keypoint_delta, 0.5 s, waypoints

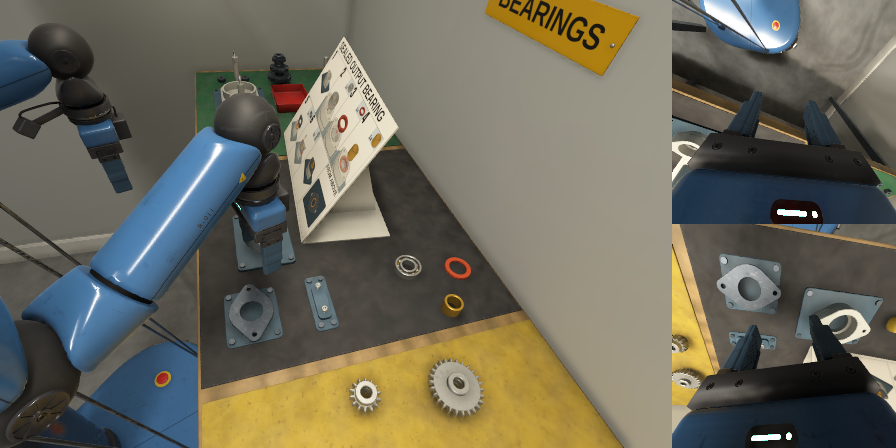R -86 439 363, 0 100 0, -56 0 83, 68. L -382 439 527, 0 100 0, -55 0 83, 60. Base. Camera 537, 6 71 70, 100 -9 0

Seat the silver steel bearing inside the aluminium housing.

R499500499501499501501499501 L499500499501500501501500501 B556530564
